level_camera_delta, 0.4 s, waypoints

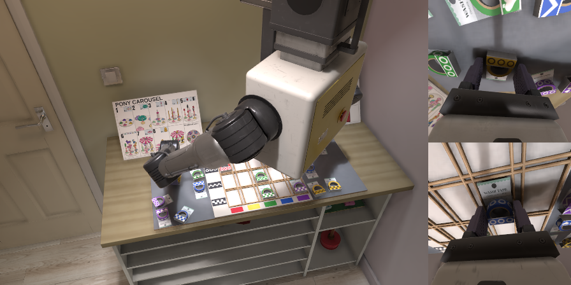R 207 1138 1113, 0 100 0, 98 0 19, 50. L -228 1145 1018, -1 100 0, -7 0 -100, 60. Base. Camera 1183, -3 68 73, 100 5 0

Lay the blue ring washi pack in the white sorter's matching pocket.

R500508500500500500510 L500509500500500500489 B500500500
